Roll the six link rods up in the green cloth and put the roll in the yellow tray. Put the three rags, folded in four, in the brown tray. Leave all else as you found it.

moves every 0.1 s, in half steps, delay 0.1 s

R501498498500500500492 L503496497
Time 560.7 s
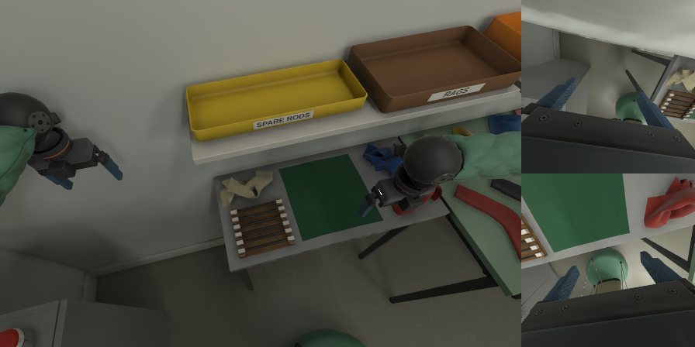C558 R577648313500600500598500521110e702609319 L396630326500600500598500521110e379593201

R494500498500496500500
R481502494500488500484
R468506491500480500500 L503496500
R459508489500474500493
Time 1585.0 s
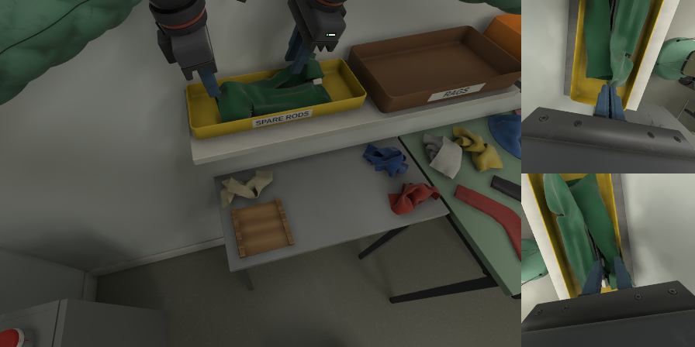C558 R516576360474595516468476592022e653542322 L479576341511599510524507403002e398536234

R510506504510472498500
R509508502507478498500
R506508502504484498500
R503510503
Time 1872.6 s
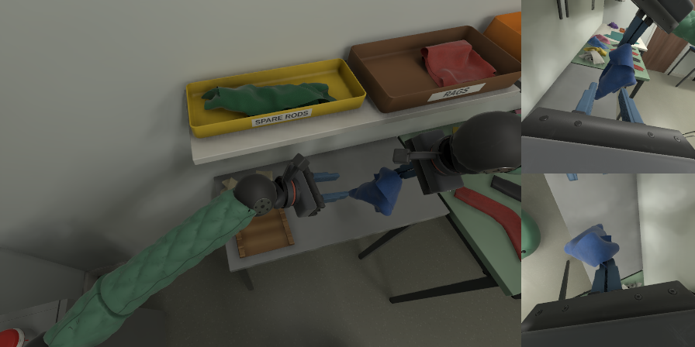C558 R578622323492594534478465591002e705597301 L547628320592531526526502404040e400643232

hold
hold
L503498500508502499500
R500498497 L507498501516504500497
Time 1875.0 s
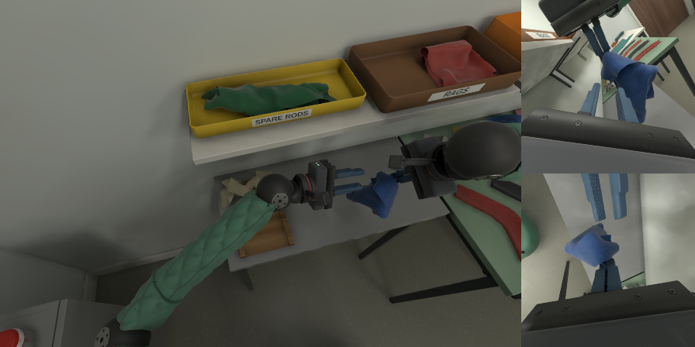C558 R579627323492594534478465591002e706599301 L561630326597510521503586449030e418672240

L498498499
hold
R498498499
hold
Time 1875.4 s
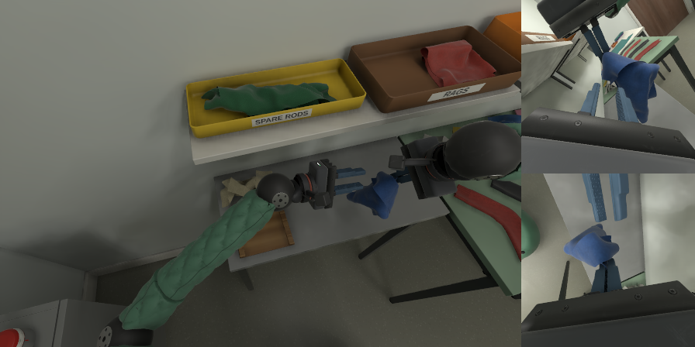C558 R579627323492594534478465591002e706599301 L561630326597510521502587450030e418672240

L504498498
L513498500
L521498503
L527498505
L530496505
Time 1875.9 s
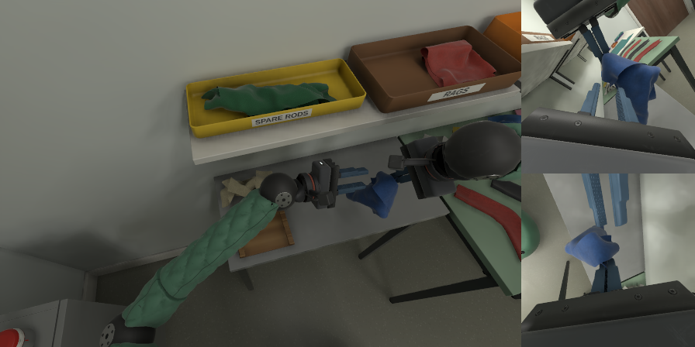C558 R579627323492594534478465591002e706599301 L563630326597510521502586450030e420673242

L529496504
L527498502e517498520
L521498503
L514496499
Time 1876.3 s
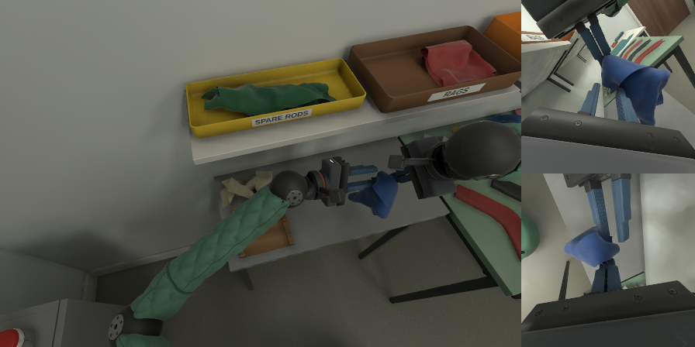C558 R579627323492594534478465591002e706599301 L570631328597510521502586450030e423671247

hold
hold
hold
hold
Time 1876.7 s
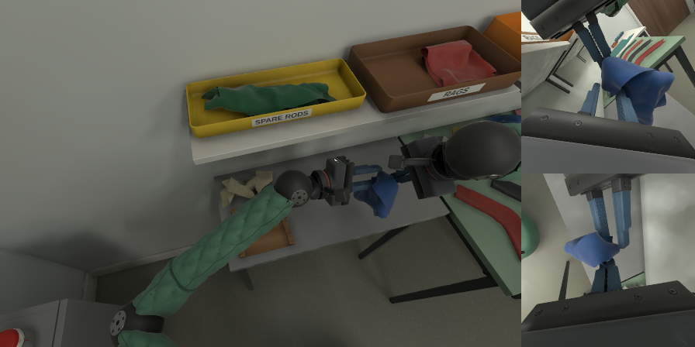C558 R579627323492594534478465591002e706599301 L571630328597510521502586450030e424671247

hold
hold
L498498499500500500489
hold
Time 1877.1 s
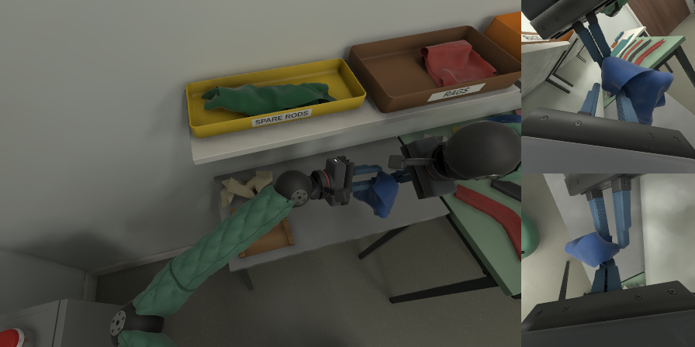C558 R579627323492594534478465591002e706599301 L571631328597510521502586450030e424671247

L500496497
hold
hold
L500498497500500500491
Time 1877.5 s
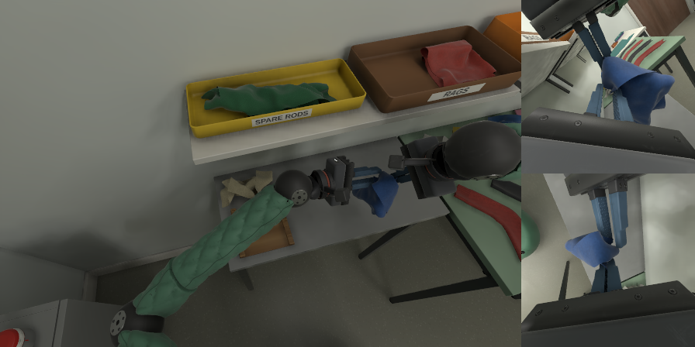C558 R579627323492594534478465591002e706599301 L571630328597510521502586450019e424671247

hold
L498498499500500500495
L498496499500500500495
hold
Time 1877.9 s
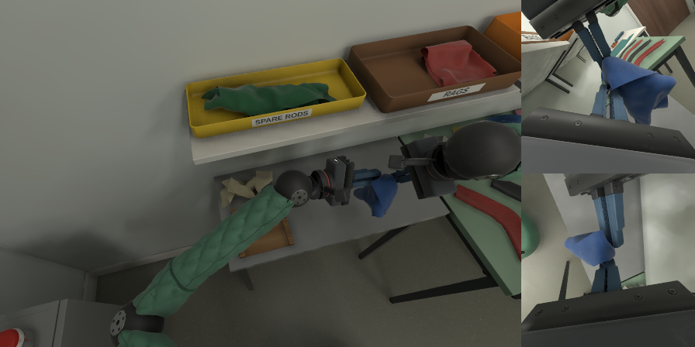C558 R579627323492594534478465591002e706599301 L571631328597510521502586450007e424671247

hold
hold
hold
hold
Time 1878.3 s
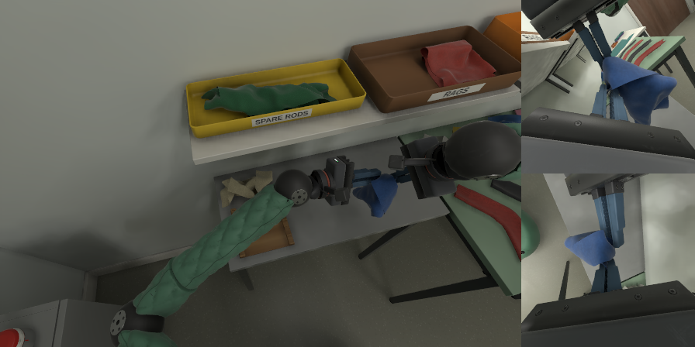C558 R579627323492594534478465591002e706599301 L571630328597510521502586450007e424671247

hold
hold
L494492495
L489488491
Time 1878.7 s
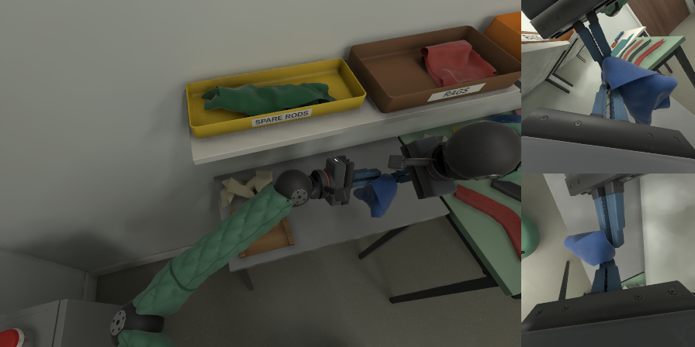C558 R579627323492594534478465591002e706599301 L571630328597510521502586449007e424671247

L485484490
L484482488
L481480489
L479482487
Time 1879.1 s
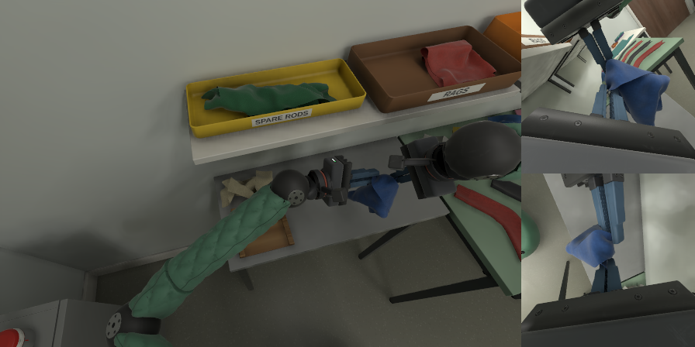C558 R579627323492594534478465591002e706599301 L568628326597510521502586450007e421670246

L475486483497498500500
R500496497 L472490481490498502500
R498494496499500502500 L467492477480498501500e470476479
R500494497497500503500 L463492476473496503500e464466477
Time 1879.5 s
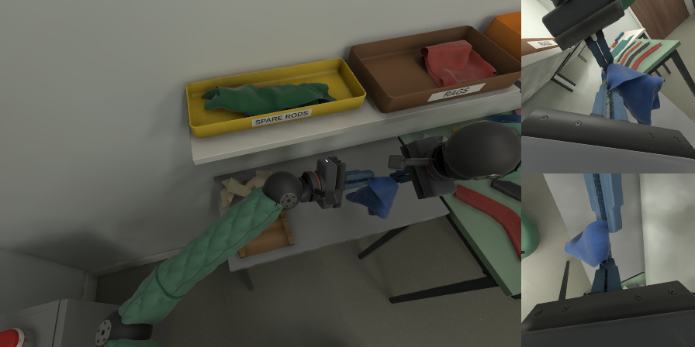C558 R579627323492594534478465591002e706599301 L563626323597512521502584445007e416666242

R500494497499500504500 L461494474468496504500e464464477
R500494497499500504500 L461494474464496505500
R498492499499500504500 L461498477465494507500
R498492499499500504500 L465498480468494507500
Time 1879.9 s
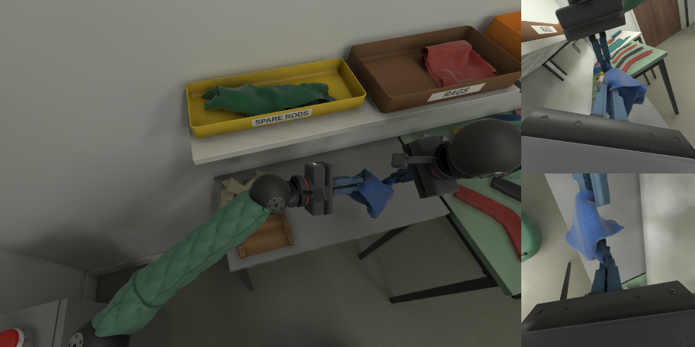C558 R579626323490594532480466592002e707600300 L555625319596520521502568427007e407657236

R500492497499500504500 L468500482469492505500
R500492497497500503500e504498498 L469498484472490505500
R500488497497500503500e500500500 L469498487471490506500
R500488497499500504500e500506500 L471500488471488506500
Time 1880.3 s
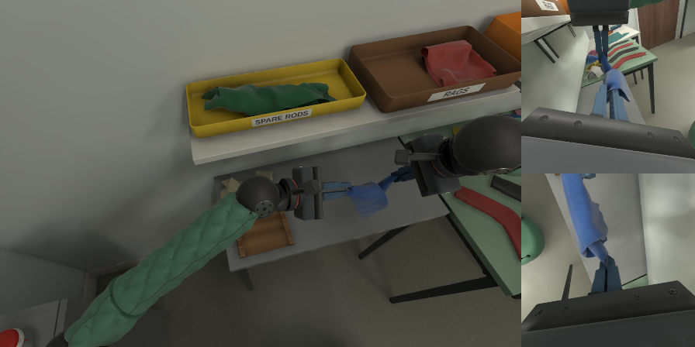C558 R579625323487594530480467593002e708599299 L548625315594528522505551414007e401649231

R501488498499500504500e504504498 L469502489469486508500
R501486498499500504500e500506500 L469500489472484508500
R500486497499500504500e500502500 L471500488472484508500
R500488497499500504500e500504500 L472500489472484508500
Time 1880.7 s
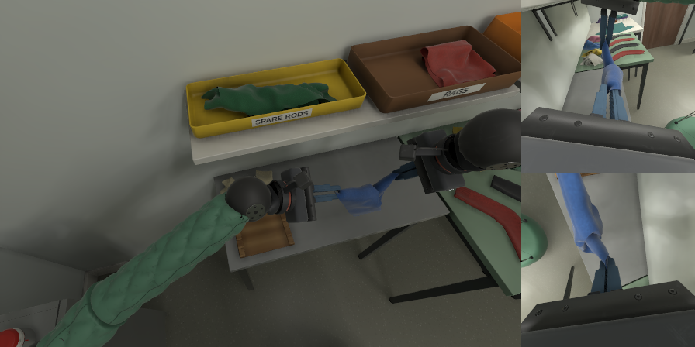C558 R579623323485594530481468593002e709599299 L543626314590536524511535407007e397642228

R501486498499500504500 L474500491472484508500
R501488498 L478502492475484507500
R501488498500500503500 L480500493478486507500
R500488497499500504500 L481500491481488507500
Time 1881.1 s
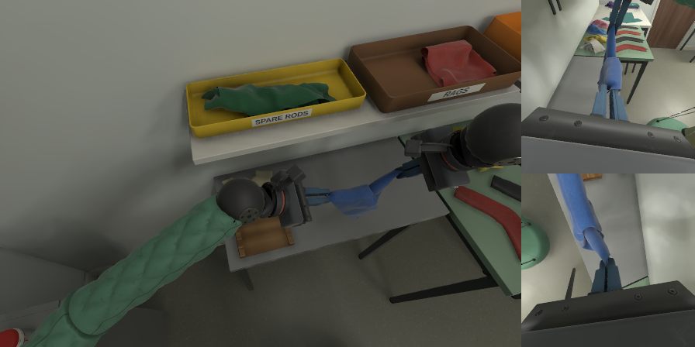C558 R578621323482594529482468593002e710599298 L537627312584546527522515404007e393634224

R500490497 L485498493485490505500
R500492497 L490498494486492504500
hold
hold
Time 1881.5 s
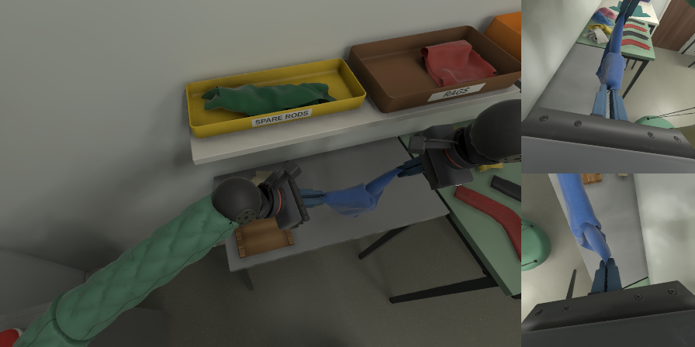C558 R578620323480594528483469593002e710599298 L533627311581552527528505404007e392631223

hold
R501496498
hold
R503496500
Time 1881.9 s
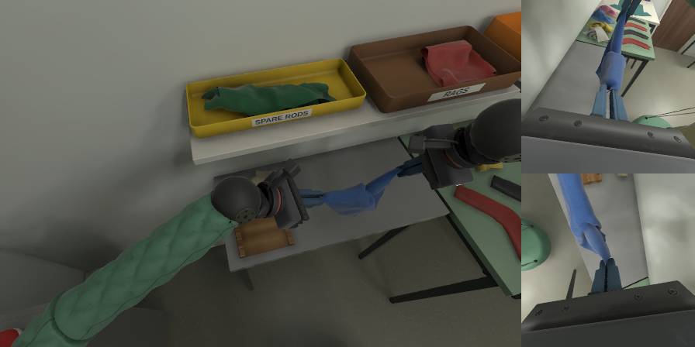C558 R578619323481594528483469593002e710598298 L533627311581552526528505404007e392631223

hold
hold
hold
hold
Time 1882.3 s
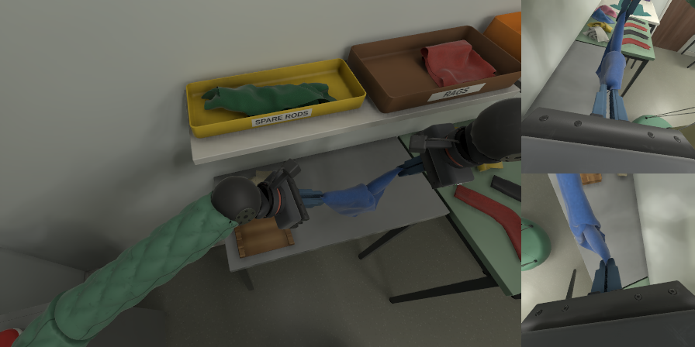C558 R579619323480594528483469593002e711599298 L534627311581552526528505404007e392631223

hold
hold
hold
hold
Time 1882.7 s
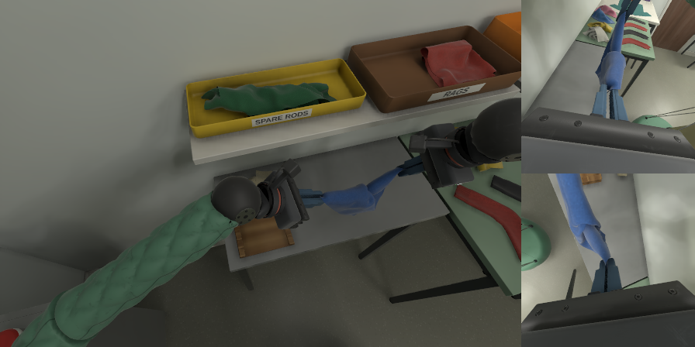C558 R579619323481594528483469593002e711599298 L534627311581552526528505404007e392631223

hold
R506496500499498502500 L497496497e502500501
R511496499498498506500 L493496496e498500496
R517494502496500507500 L488496495e495498493
R520496501496500507500 L487498494e494506489
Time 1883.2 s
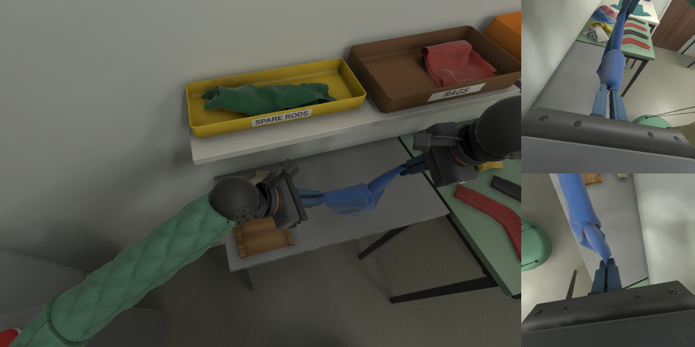C558 R581619324478594526483470594002e714600296 L532627311581552526528505404007e391630221

R521494503495500509500 L484498494
R521492503496500510500 L483496496
R520496501498500509500 L484500494
R519494503496500507500 L484498494
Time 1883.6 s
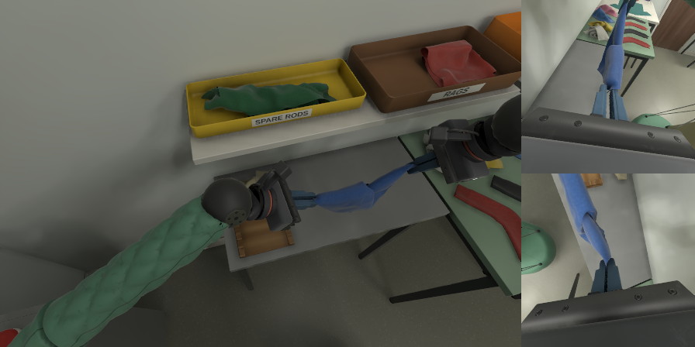C558 R585618325472593524485471595002e719602291 L529627310581552526528505404007e390630218

R514496502496500507500 L488496495
R513496500498500506500 L490496496
hold
hold
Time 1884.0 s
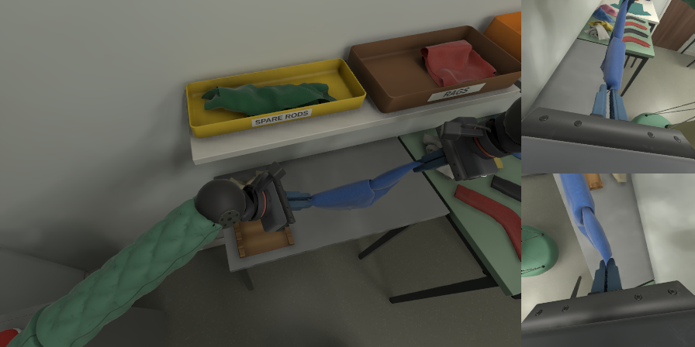C558 R587618325468592522486473595002e722604289 L526627309581552527528505404007e389630216

hold
hold
hold
hold
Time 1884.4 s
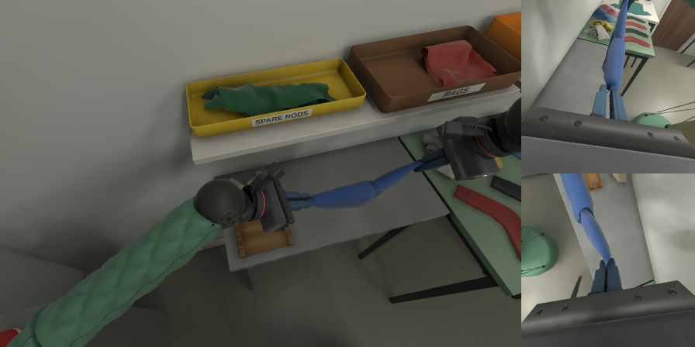C558 R587618325468592521486473595002e722604289 L526627309581552526528505404007e389630216

R500498497
hold
hold
hold
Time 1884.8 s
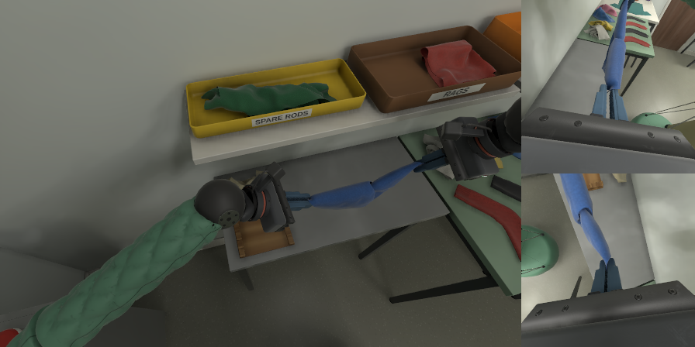C558 R587618325468592522486473595002e722604289 L526627309581552526528505404007e389630216

hold
hold
hold
R504496498499500502500 L497498497
R508494499499500504500 L493498496
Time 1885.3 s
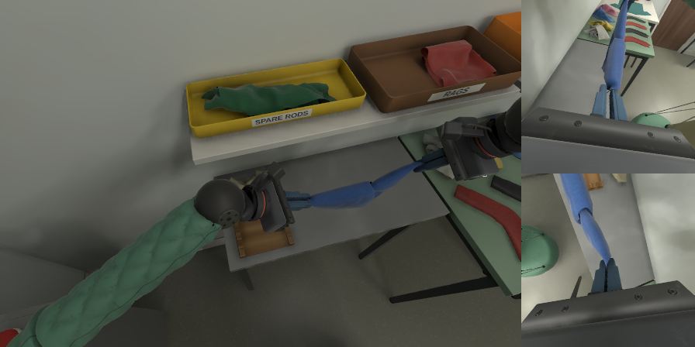C558 R587618325468592521486473595002e723604288 L526627309581552526528505404007e389630216

R514494502498500509500 L490498496
R517494502498498509500 L488498495
R517494502498498509500 L488498495
R516494500496500507500 L488498495
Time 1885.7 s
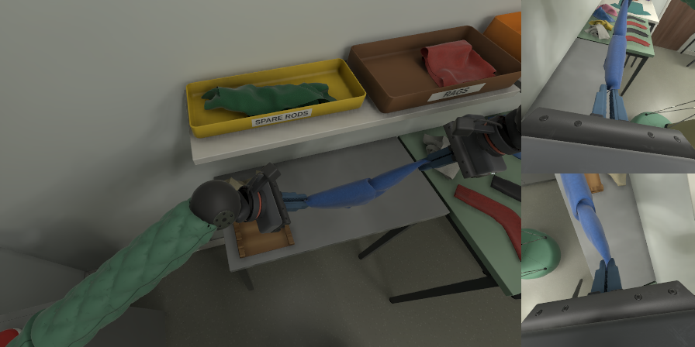C558 R590617326463591519486474596002e727606285 L524627309581552526528505404007e388630214

R514494502496500507500 L490498496
R510494501498500506500 L493496496
hold
hold
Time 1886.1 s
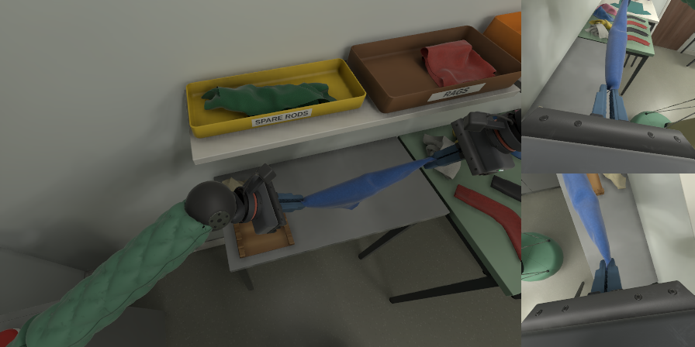C558 R593617326459590517487475596002e729607282 L522627309581552527528505404007e388630212

hold
hold
hold
hold
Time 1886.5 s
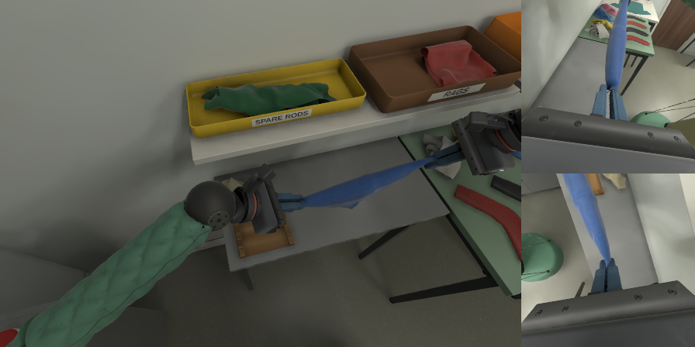C558 R593617326459590517487475596002e729607282 L522627309581552526528505404007e388630212

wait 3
R495490496503500497500 L504508498
R491480495505500491500 L510520501
R487472494506502487500 L513528500500500503500
R483470496506502487500 L514532502e508506518
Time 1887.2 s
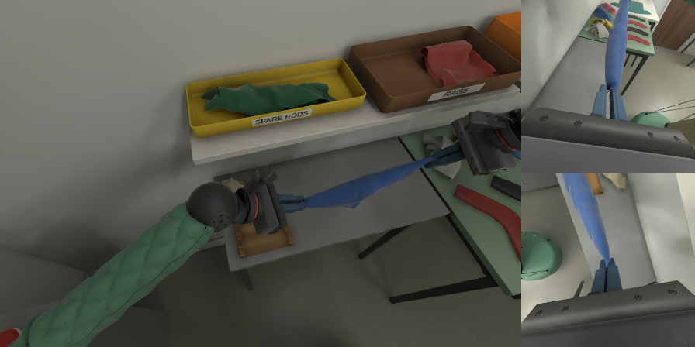C558 R592615326463591519486474596002e726604285 L524630309581552526528505404007e388632213

R481468494507502485500e463472531 L517536502500500503500e510512516
R481466494507502485500 L520536501500500503500e511516520
R482464493507502485500 L523536501500500503500
R482470493507500485500 L527538502499500504500
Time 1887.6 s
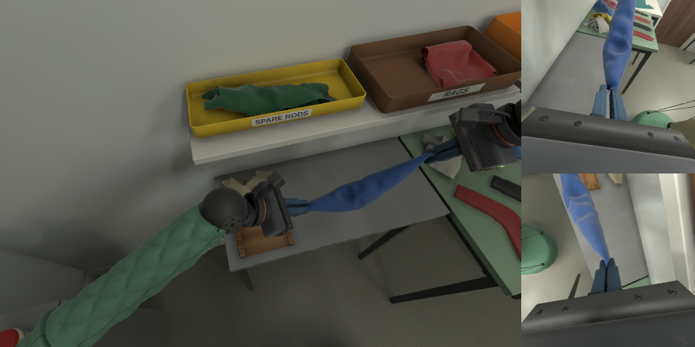C558 R588609325472593524485471594002e719597291 L527638310580554526528505404007e390634216

R481470494509500487500 L537542506
R480472493509500487500 L549544511499498504500
R478470492506500487500 L563548512499498507500
R478470492506500487500 L573550513499500507500e543520572
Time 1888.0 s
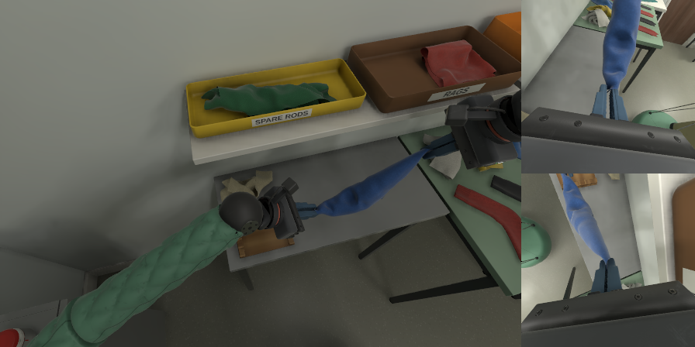C558 R584603324482594529482467593002e710591296 L536647312578557526528505404007e395638225

R480472493506500487500 L575546514500500506500e543518569
R481476494506500487500 L572540512499500504500
R485480495505500491500 L556532509499500504500
R491486495504500495500 L539522507499500504508
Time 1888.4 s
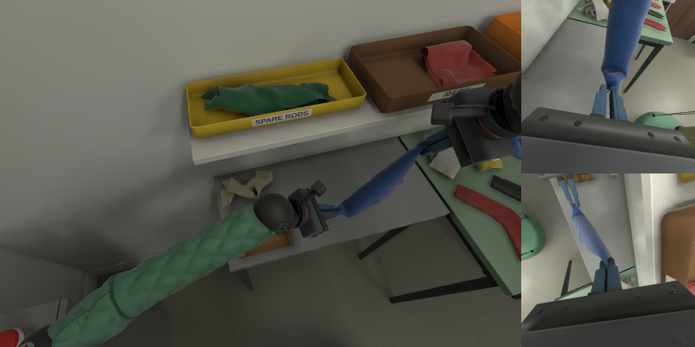C558 R580598323490594532479466592002e704586300 L549656315576560525528505404007e401640236

R497490495503500497500 L519508503
R498494496
hold
hold
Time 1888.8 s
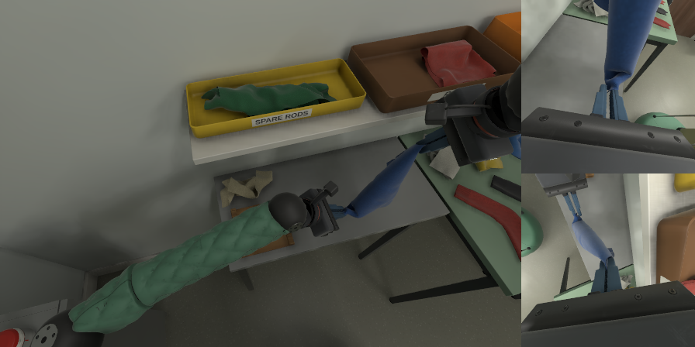C558 R578597323493594534478465591002e702584301 L555659316575561525528505404007e405642240

hold
hold
hold
L501498498500500500515
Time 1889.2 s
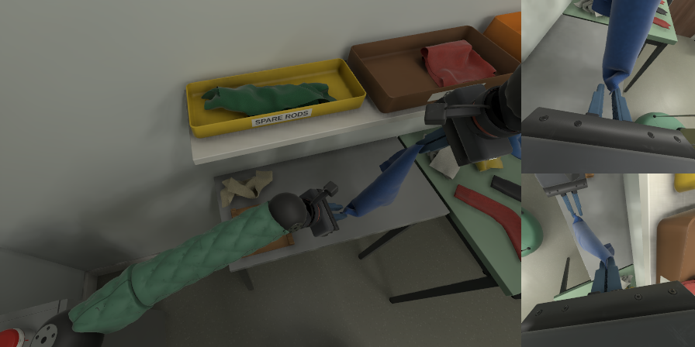C558 R578597323492594534478465591002e702584301 L555659316575561525528505404015e405642240

hold
L500496497
L493494496501500498500
L485490495501500496504
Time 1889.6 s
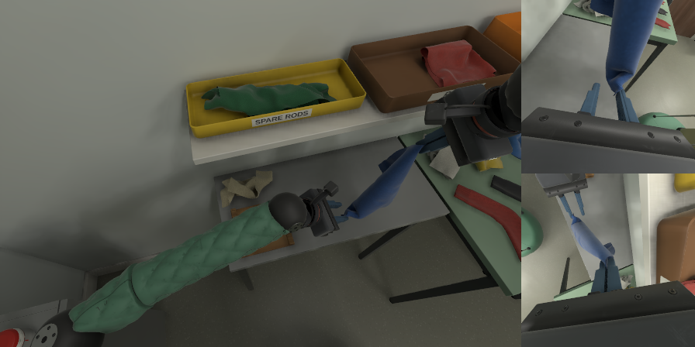C558 R578597323492594534478465591002e702584301 L555659316575561525528505404030e405642240

L476484495501500493500
L467476492504500490500
L458472493505500488500
L455472490503500487504
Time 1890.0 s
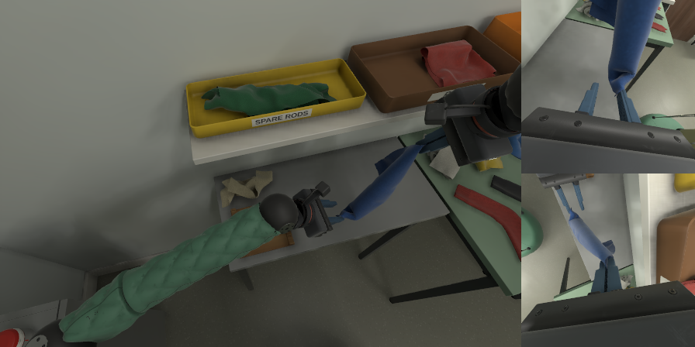C558 R578597323492594534478465591002e702584301 L550657315578557526528505404034e401642235

L454472492502500486500
L458474493502500489500e477506456
L466478494502500491500e482502466
L476482495502500491500e488506474
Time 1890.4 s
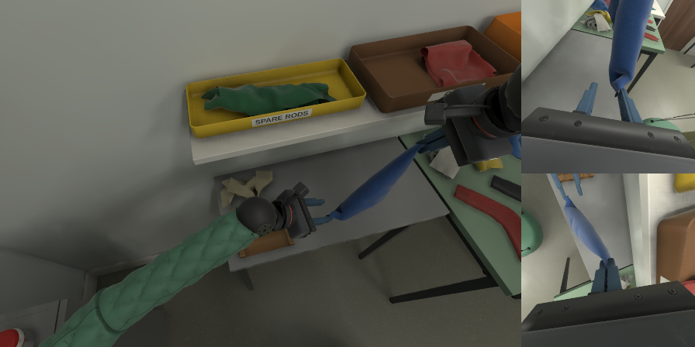C558 R578597323492594534478465591002e702584301 L541652314583550527528505404038e396643225

L487490497
L497494497501500498503
hold
hold
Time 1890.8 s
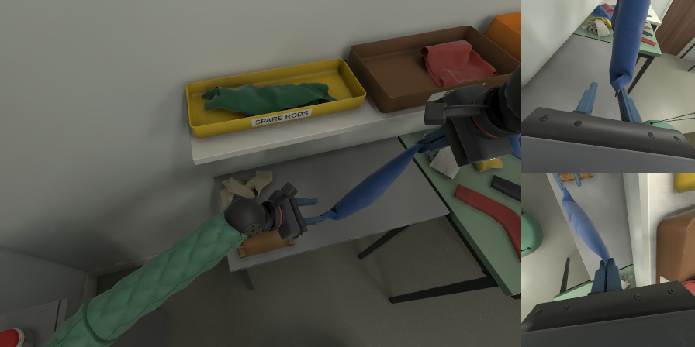C558 R578597323492594534478465591002e702584301 L537649313584546527529505404038e394643220

hold
hold
hold
hold
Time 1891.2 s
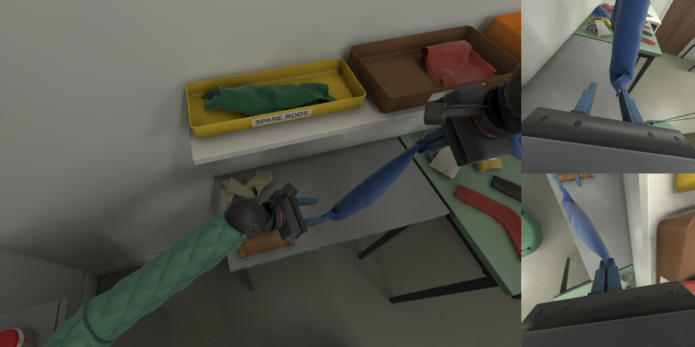C558 R578597323492594534478465591002e702584301 L537649313584546528529505404041e394643220

hold
hold
hold
hold
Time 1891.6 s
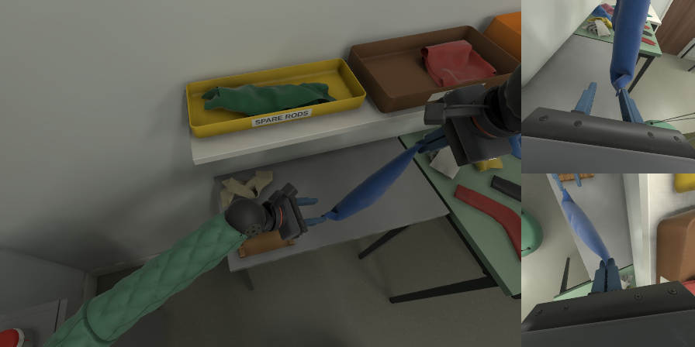C558 R578597323492594534478465591002e702584301 L537650313584546528529505404041e394643220

hold
hold
hold
hold
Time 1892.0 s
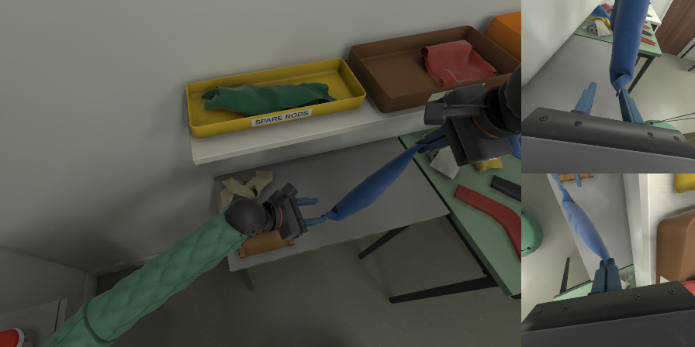C558 R578597323492594534478465591002e702584301 L537650313584546528529505404041e394643220

hold
hold
hold
hold
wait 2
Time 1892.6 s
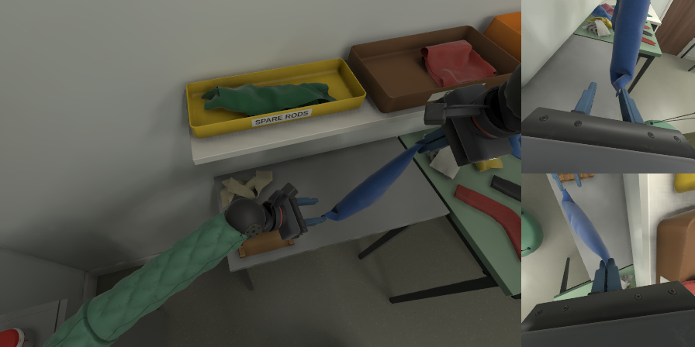C558 R578597323492594534478465591002e702584301 L537650313584546528529505404041e394643220

hold
hold
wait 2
L498502496498500509500
L495506496497500516500
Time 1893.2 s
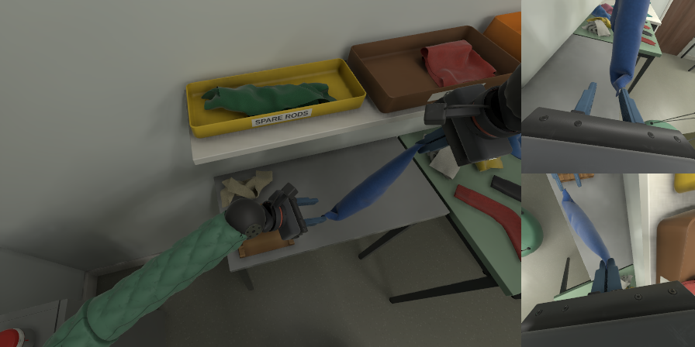C558 R578597323492594534478465591002e702584301 L537650313584547527529505404041e394642221

L494510495494500522500
L492512493493500523500
L491508492496500520500
L490508494497500516500
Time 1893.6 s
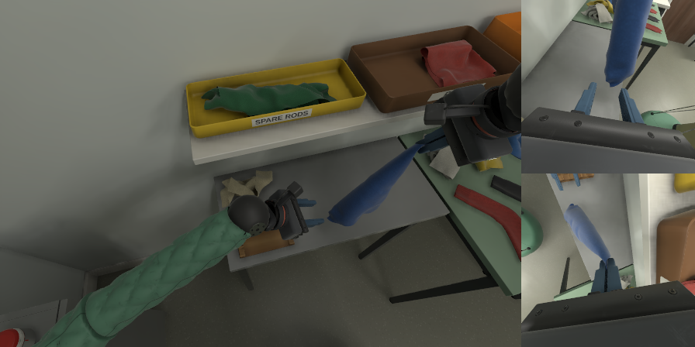C558 R578597323492594534478465591002e702584301 L536652312576560525528505404041e394637224

L487502494
L484500494
L481498494501500498500
L481498494501500496500
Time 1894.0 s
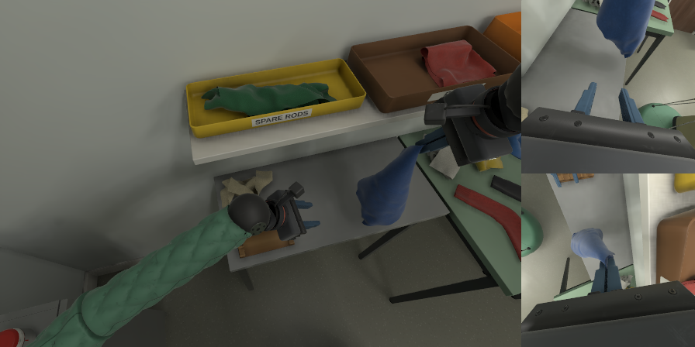C558 R578597323492594534478465591002e702584301 L532653311573563525528506404041e393636222

L482496493501500496500
L485496495
L493496496501500498500
hold
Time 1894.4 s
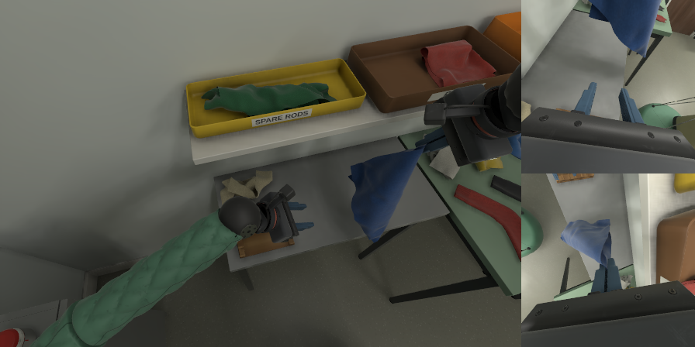C558 R578597323492594534478465591002e702584301 L529653311575561525528506404041e391637218

hold
L501498498
hold
hold
